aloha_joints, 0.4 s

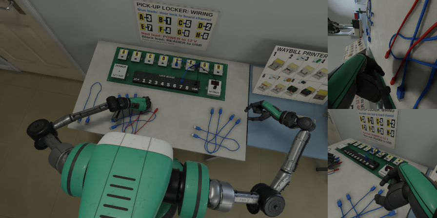R joints -2 73 35 88 121 -89 -11, 420 -435 221, -19 60 -78, 93 35 4, 11, tips 15 28 124, 15 66 125, 7 43 74, -10 40 66, -21 40 59. L joints 55 65 -67 125 72 -29 -67, 465 82 41, 69 -18 -70, 25 97 -1, 16, tips 15 -26 124, 15 -69 125, 7 -43 74, -10 -40 66, -22 -39 59. Torso joints 208. Base. Camera 98 -89 1061, 31 6 -95, 17 -98 0
[0.957, 1.141, -1.169, 2.186, 1.260, -0.513, -1.176, 0.16, 0.015, -0.026, 0.124, 0.015, -0.069, 0.125, 0.007, -0.043, 0.074, -0.010, -0.040, 0.066, -0.022, -0.039, 0.059, -0.027, 1.268, 0.605, 1.538, 2.104, -1.552, -0.192, 0.12, 0.015, 0.028, 0.124, 0.015, 0.066, 0.125, 0.007, 0.043, 0.074, -0.010, 0.040, 0.066, -0.021, 0.040, 0.059, 0.208, 0.000, 0.000, 0.000]

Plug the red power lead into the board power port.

[0.940, 1.070, -1.196, 2.084, 1.280, -0.485, -1.253, 0.08, 0.015, -0.028, 0.124, 0.015, -0.067, 0.125, 0.006, -0.043, 0.075, -0.009, -0.040, 0.066, -0.021, -0.039, 0.059, -0.027, 1.268, 0.606, 1.539, 2.103, -1.553, -0.190, 0.12, 0.015, 0.028, 0.124, 0.015, 0.066, 0.125, 0.007, 0.044, 0.074, -0.010, 0.040, 0.066, -0.021, 0.039, 0.059, 0.208, 0.000, 0.000, 0.000]
